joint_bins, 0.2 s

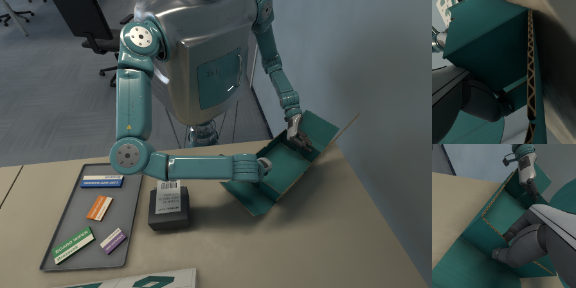R joints 57 39 -64 95 84 -62 -45, 456 -110 832, 0 0 -100, 4 100 0, 0, tips 15 36 124, 17 52 126, 6 45 62. L joints 8 32 -32 111 14 -17 -65, 509 136 845, 95 8 -31, -8 100 -1, 0, tips 15 -39 124, 17 -51 125, 7 -45 63. Torso joints 299. Base. Camera 622 -446 1464, -47 41 -78, 66 75 0

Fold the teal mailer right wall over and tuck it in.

128 128 128 128 128 128 128 3 128 125 128 127 133 128 128 128 128 128 128 128 128 128 128 128 1 128 128 128 128 128 128 128 128 128 128 128 128 128
